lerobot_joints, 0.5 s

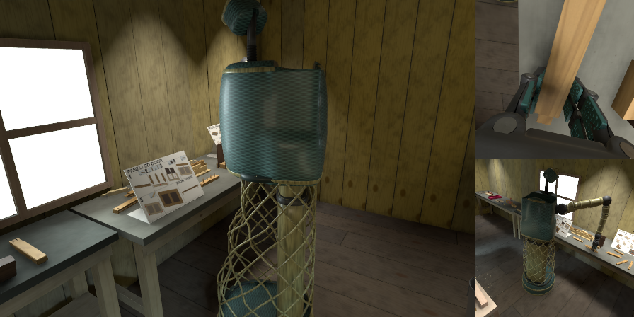R joints 152 63 -58 112 -69 -2 114, 205 -756 42, 0 1 -100, 85 -52 -1, 39. Torso joints 822. Base. Camera -145 1305 738, 19 -94 -29, -98 -19 -4
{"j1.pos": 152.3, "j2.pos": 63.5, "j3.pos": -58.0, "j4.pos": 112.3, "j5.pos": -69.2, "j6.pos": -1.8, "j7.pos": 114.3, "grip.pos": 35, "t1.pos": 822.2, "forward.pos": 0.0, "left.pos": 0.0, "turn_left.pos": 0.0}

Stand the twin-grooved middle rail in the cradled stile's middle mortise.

{"j1.pos": 164.4, "j2.pos": 61.8, "j3.pos": -61.8, "j4.pos": 119.9, "j5.pos": -54.9, "j6.pos": 7.0, "j7.pos": 109.3, "grip.pos": 26, "t1.pos": 820.9, "forward.pos": 0.1, "left.pos": 0.0, "turn_left.pos": 0.0}
